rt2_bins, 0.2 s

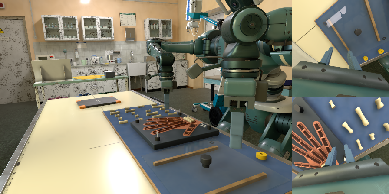R 386 -108 808, 0 0 -100, -42 -91 0, 25. L 488 384 869, 0 0 -100, -72 -69 0, 46. Base. Camera 783 657 1034, -35 -91 -21, -93 37 -4

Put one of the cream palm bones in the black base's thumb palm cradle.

0 138 104 120 127 127 190 196 128 128 128 128 128 128 148 128 128 128
